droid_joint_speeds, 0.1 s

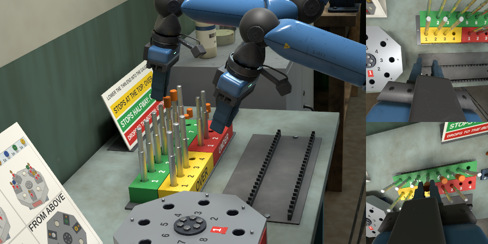R joints -24 27 77 -7 -93 29, 599 -9 203, 22 -3 -98, -11 -99 0, 17. L joints -3 -15 126 6 -88 -13, 419 175 203, 39 -12 -91, -30 -95 0, 28. Torso joints 827. Base. Camera 219 1328 681, 22 -90 -37, -98 -21 -8

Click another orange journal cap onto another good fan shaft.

[-0.01, -0.01, -0.05, 0.00, 0.06, 0.01, 1.00, 0.00, 0.00, 0.00, 0.00, 0.00, 0.00, 0.71, 0.000, 0.000, 0.000, 0.00]
